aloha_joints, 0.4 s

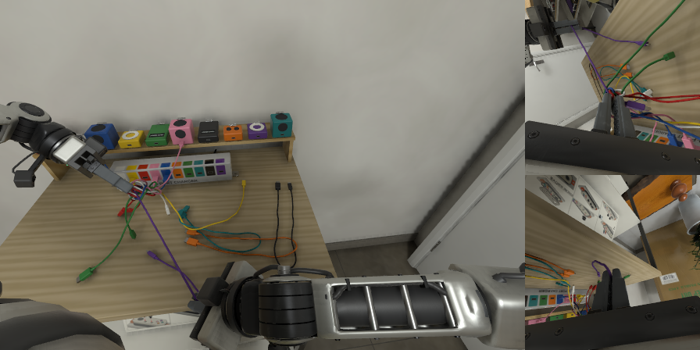R joints 65 3 -105 114 39 -44 32, 203 199 75, -4 72 -70, -100 -7 0, 2. L joints 30 101 -60 85 156 -77 -51, 309 447 156, 14 -77 -63, 31 63 -71, 6. Torso joints 466. Base. Head 25 42. Camera 116 35 505, 67 31 -67, 42 -91 0
[0.516, 1.761, -1.039, 1.489, 2.725, -1.343, -0.882, 0.06, 1.140, 0.046, -1.838, 1.982, 0.673, -0.777, 0.552, 0.02, 0.466, 0.000, 0.000, 0.000, 0.435, 0.734]

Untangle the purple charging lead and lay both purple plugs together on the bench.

[0.519, 1.815, -1.031, 1.573, 2.662, -1.243, -0.877, 0.04, 1.138, 0.050, -1.841, 1.987, 0.670, -0.778, 0.552, 0.00, 0.466, 0.000, 0.000, 0.000, 0.434, 0.734]
